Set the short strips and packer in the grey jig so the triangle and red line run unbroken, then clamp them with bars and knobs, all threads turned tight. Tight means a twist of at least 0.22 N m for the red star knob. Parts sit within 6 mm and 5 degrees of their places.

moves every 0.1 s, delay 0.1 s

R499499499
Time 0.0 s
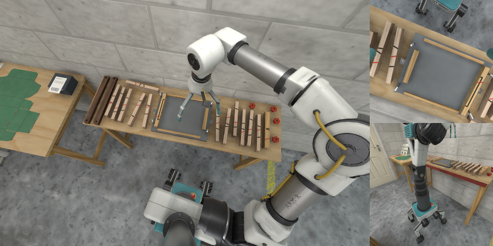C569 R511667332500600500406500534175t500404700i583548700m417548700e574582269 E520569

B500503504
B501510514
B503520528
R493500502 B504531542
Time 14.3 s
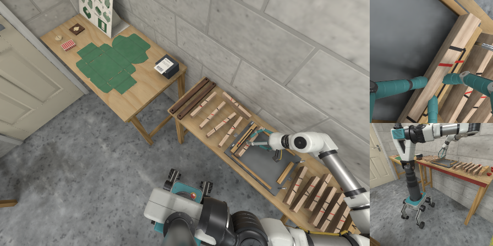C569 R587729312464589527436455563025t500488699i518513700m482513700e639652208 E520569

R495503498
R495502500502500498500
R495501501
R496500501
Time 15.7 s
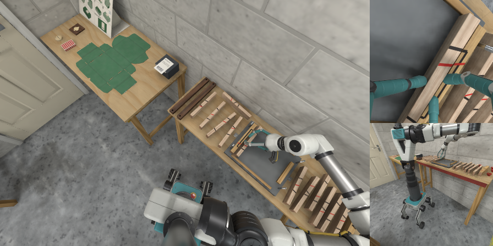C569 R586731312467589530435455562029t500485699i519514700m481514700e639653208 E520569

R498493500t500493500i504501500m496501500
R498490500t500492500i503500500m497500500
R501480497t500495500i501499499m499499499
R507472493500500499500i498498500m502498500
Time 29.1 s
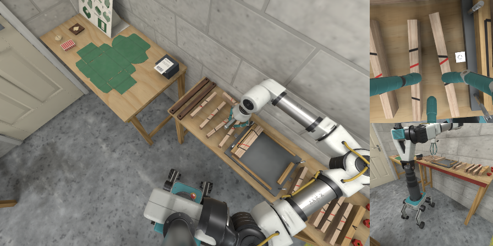C569 R558718332495600504521505402034t500477699i521512699m480512700e624637267 E520569

R483523511498466496500
R489531507499478497500
R494531503499489499500
R498520500
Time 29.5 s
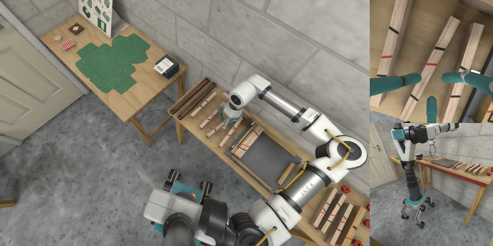C569 R553726336500600500561500421034t500477699i521512699m480512700e617641277 E520569

R499509499
R499501500501500500500
hold
R499499499
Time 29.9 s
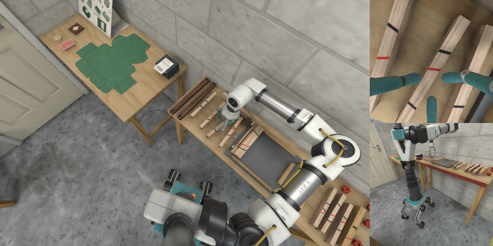C569 R553729336500600500562500422034t500477699i521512699m480512700e617643277 E520569

R499500499
R497504499
R496509499
R496512499
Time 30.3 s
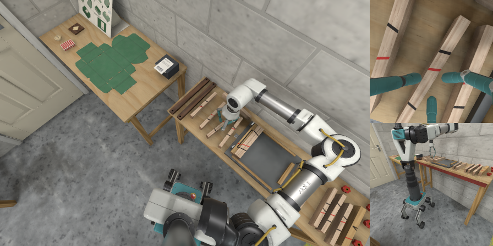C569 R552730336500600500562500422034t500477699i521512699m480512700e617644278 E520569

R497512499
hold
hold
R499500500
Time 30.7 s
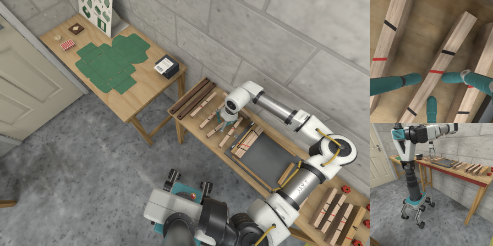C569 R552734336500600500562500422034t500477699i521512699m480512700e617645278 E520569

hold
hold
hold
hold
Rt500517499i497498500m503498500
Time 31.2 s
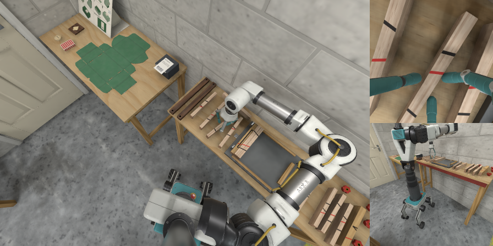C569 R552735336500600500562500422034t500477699i521512699m480512700e617645278 E520569

Rt500518498
Rt500518497
Rt500522493i496494499m504494498
R499499499t500521493i494489498m505489497
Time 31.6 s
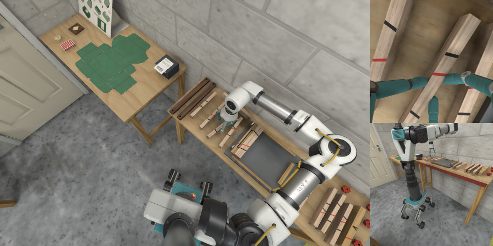C569 R552734336500600500562500422027t500490699i519516700m481516701e617645278 E520569

Ri492483497m507483496
Ri491478495m508477494
Rt500519493i490473494m509473493
Ri489472492m512472492
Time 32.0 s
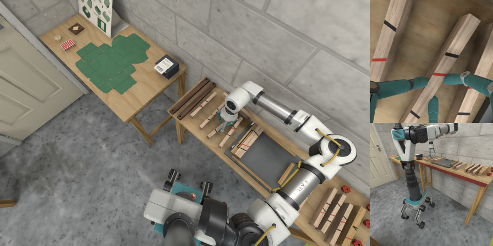C569 R552734336500600500562500422025t500487700i518513700m481513700e617645278 E520569

hold
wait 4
R498500500
hold
hold
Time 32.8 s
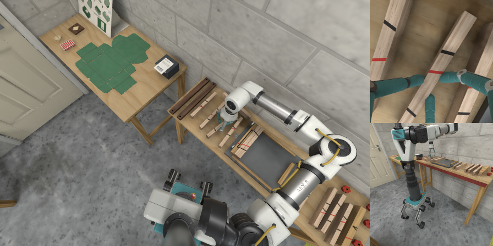C569 R552734336500600500562500422025t500483701i518508700m482508700e617645278 E520569

R499487499e501493497
R499473499e501485495
R499458500
R498450499500501500500
R501447498500504500500
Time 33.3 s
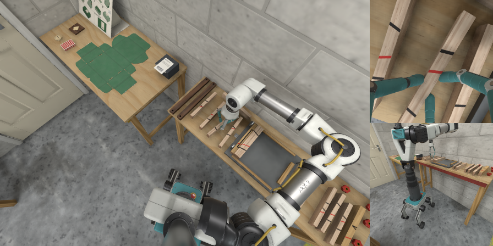C569 R552728337500600500562500422025t500482701i518507700m482508700e617642278 E520569

R505448495500510501500
R511461489501523502500
R517476484501535503500
R522490481500543504500e521496467
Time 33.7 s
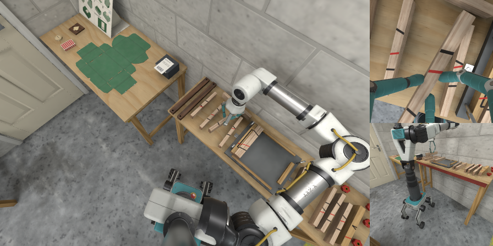C569 R555710335498600501548502412025t500482701i519507700m482508700e621634271 E520569

R523496481500545505500
R523498481500546505500
R523498481499546505500
R523498481498546505500
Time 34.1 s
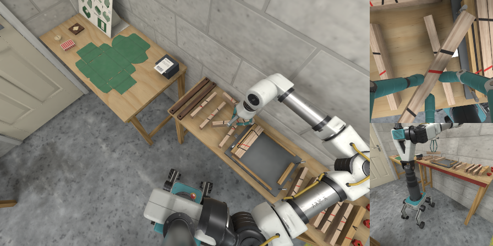C569 R562708329494600503502503400025t500482701i519507700m482508700e626633261 E520569

R523499481498545506500
R523499480497545506500e517506461
R523499480497546506500e515506461
R522499480496546507500e514507460
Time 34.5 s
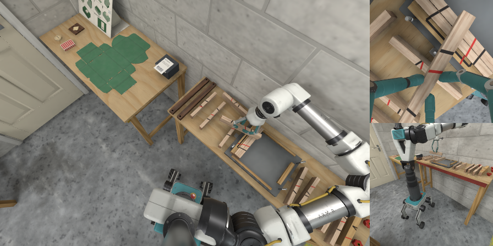C569 R570708323489599506448500414025t500482701i519507700m482508700e632636248 E520569

R522499481496545507500e513510460
R523499481495545507500e511511461
R523498481495545507500e509511461
R523499481494545508500e508513461
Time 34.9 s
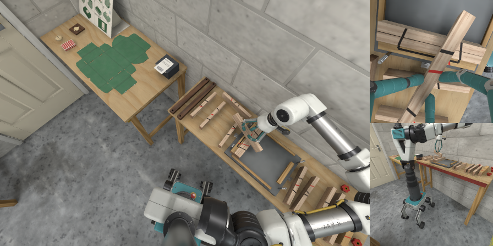C569 R578709317485598509411490455025t500482701i519507700m482508700e636639236 E520569

R523498481494545508500e507514460
R523499480493545509500e505515461
R523499480493545509500e503515462
R522500481492544509500e503516462
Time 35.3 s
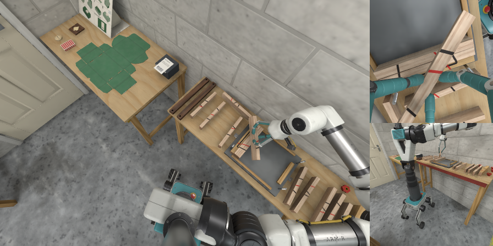C569 R586708310480597511403479509025t500482701i519507700m482508700e639643222 E520569

R521504482492542509500e501516465
R515516486493535507500
R509529491495526505500
R502534496497515503500
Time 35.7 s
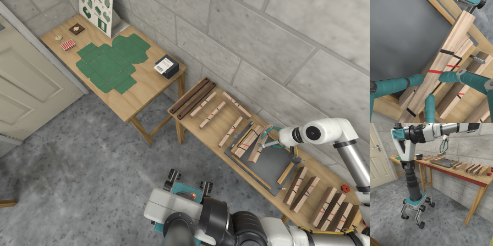C569 R594712304476596514425472560025t500482701i518507700m482508700e639649209 E520569

R498531499
R497519500
hold
hold
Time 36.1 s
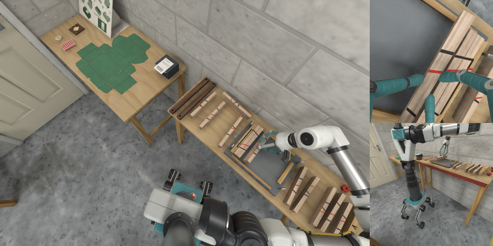C569 R594722304475596515432472568025t500482701i518507700m482508700e639651208 E520569

hold
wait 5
R497505502500501500500
R495511504499501500500
R496514505499501500500
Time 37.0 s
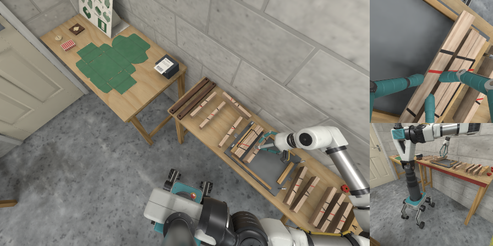C569 R594723304475596515432472567025t500482701i518507700m482508700e639651209 E520569

R497511504
R499505503
R500501503
R500501502502500499500
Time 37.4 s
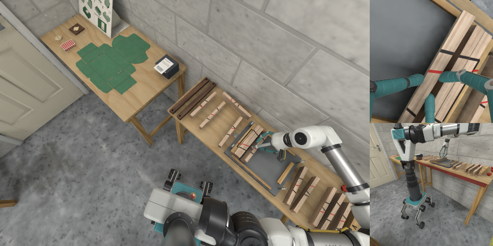C569 R593727306475596514432472568025t500482701i518507700m482508700e639651212 E520569

R498502500503500498500
R497503498504500497500
R496503498504500496500
R495503499
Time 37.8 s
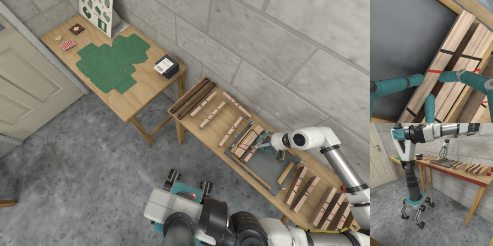C569 R593729306477596517432472567025t500482701i519507700m482507700e639652210 E520569

R495502500502500498500
R495501501
hold
R497499500
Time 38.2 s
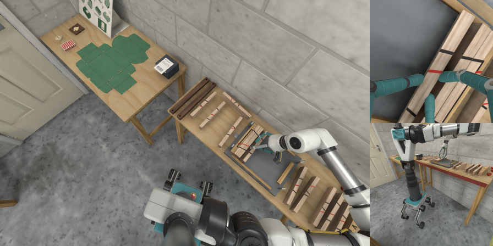C569 R592730306479596519431472567025t500482701i519507700m482507700e639652210 E520569

R498499500
hold
hold
Rt500521494i499503500m500502500
Rt500507498i500501500m500501500
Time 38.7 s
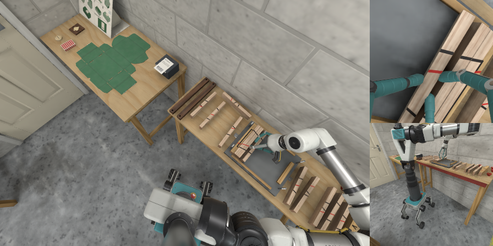C569 R592730306479596519431472567025t500482701i519507700m482508700e639652210 E520569

Rt500498500i500498500m500499500
R498497500t500495500i501496499m499496499
Rt500496500i502497499m499497499
R498496499t500498500i503500500m498500500
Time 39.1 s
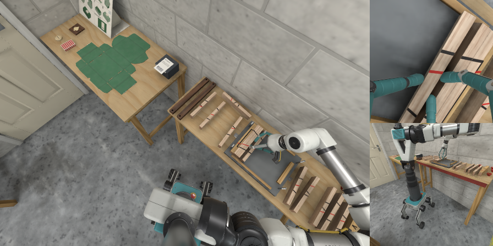C569 R592730307479596519431472567029t500479701i520509700m481509700e639652211 E520569

R498494500t500494499i505503500m495502500
R498489500i503504500m496503500
R501480497t500498499i500503500m498503500
R506472492t500502499i497501500m501501500
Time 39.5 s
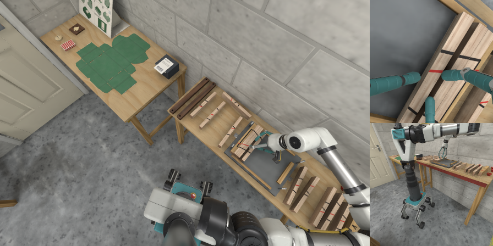C569 R592727307479596519431472567040t500473700i524512700m477511700e639652210 E520569

R518471481499500498500m502500500
R530475470498500497500m502499500
R540485460497500497500t500501500
R545492455496500497500m501500500
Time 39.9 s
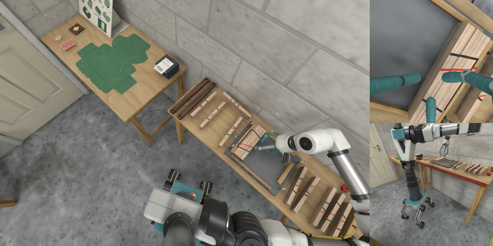C569 R598719301481596518431474567036t500476699i521512700m478512699e639653203 E520569

R546497454496500496500
R547499454496500496500
R546499454496500496500e485522461
R547499453496500496500e484523463
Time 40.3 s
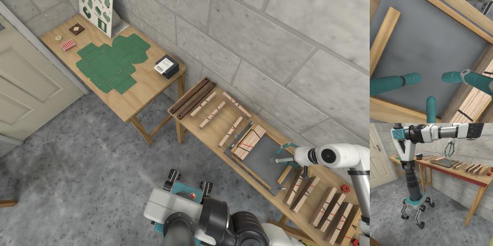C569 R614718285485598515430479568035t500476700i521512700m479512699e635659187 E520569

R546499454496500496500e485521469
R546499454496500496500e485517472
R546499454496500496500e485516474
R547498454496501496500e486514478
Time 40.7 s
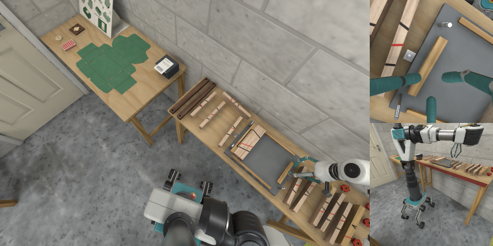C569 R631718269488599511429484569035t500476700i521512700m479512699e629667176 E520569

R546498454496501495500e486507477
R546498454496500495500e487495477
R546499454496500496500e488486478
R547498454496500496500e490483480
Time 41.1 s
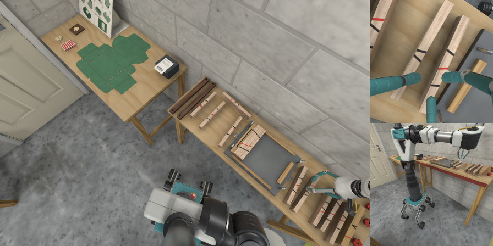C569 R648718253493600507429490570035t500476700i521512700m479512699e624670167 E520569

R547499454496500496500
R545502455496500495500e491486487
R540511461497500496500
R531522468498500496500
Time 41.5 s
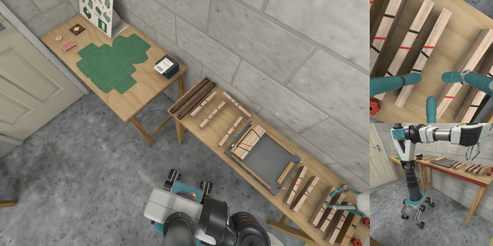C569 R666718236497600502429496570035t500476700i521512700m479512699e620665161 E520569

R519530480
R509530490499500498500
R502520497
R499509499
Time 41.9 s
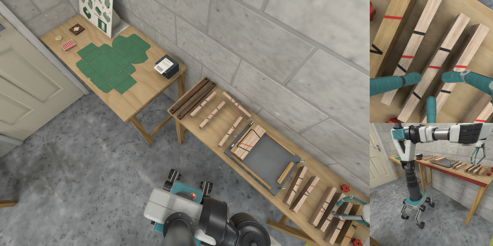C569 R674728228499600500429499570035t500476700i521512700m479512699e618663158 E520569

hold
hold
hold
R496503499
